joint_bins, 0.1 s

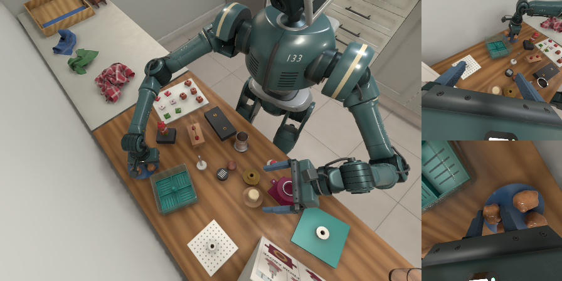R joints 73 33 -79 60 -104 84 -15, 586 -261 22, 0 0 -100, 66 -75 0, 35. L joints 39 49 -13 116 -91 77 -23, 479 188 268, 43 -71 -56, -88 -46 -10, 110. Torso joints 417. Base. Camera 688 193 866, -35 -33 -88, -58 81 -7

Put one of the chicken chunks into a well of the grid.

129 128 128 128 128 129 128 72 128 128 128 128 128 128 128 255 128 128 128 128
